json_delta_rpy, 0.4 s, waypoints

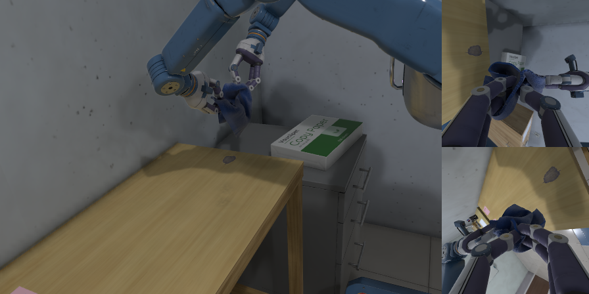R 607 -47 377, 11 72 -69, -54 -54 -65, 0, tips 0 0 143, 12 12 144, -12 17 146. L 624 41 359, -8 -84 -54, -2 -54 84, 0, tips 0 6 147, 12 -6 147, -12 -5 147. Camera 156 868 664, 46 -78 -42, -88 -46 -11

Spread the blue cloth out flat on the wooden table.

{"right": {"position": {"x": 4.4, "y": 13.5, "z": -35.3}, "rotation": {"roll": 7.2, "pitch": 15.6, "yaw": -14.4}, "thumb": {"thumb_x": 0.0, "thumb_y": 16.5, "thumb_z": -10.1}, "index": {"index_x": 0.0, "index_y": -11.3, "index_z": -4.9}, "middle": {"middle_x": 0.0, "middle_y": -16.9, "middle_z": -6.2}}, "left": {"position": {"x": 4.5, "y": 16.5, "z": 18.4}, "rotation": {"roll": 13.2, "pitch": -18.2, "yaw": -16.4}, "thumb": {"thumb_x": 0.0, "thumb_y": -26.5, "thumb_z": -16.1}, "index": {"index_x": 0.0, "index_y": 20.0, "index_z": -10.1}, "middle": {"middle_x": 0.0, "middle_y": 20.0, "middle_z": -10.0}}}
